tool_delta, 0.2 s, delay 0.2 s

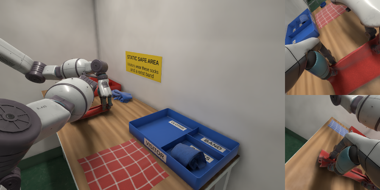R -367 419 792, -10 98 14, -58 -17 80, 4, tips 21 42 154, 32 66 155, 6 67 155. L -236 421 885, -10 99 14, -57 -17 80, 3, tips 22 -43 154, 31 -68 155, 4 -65 155. Base. Camera 477, 0 36 93, 100 -1 0

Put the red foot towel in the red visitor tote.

R495536469495500500496t503535486i496480490m501488495 L495536470495501500497t504465485i497522490m503512495 B500500500
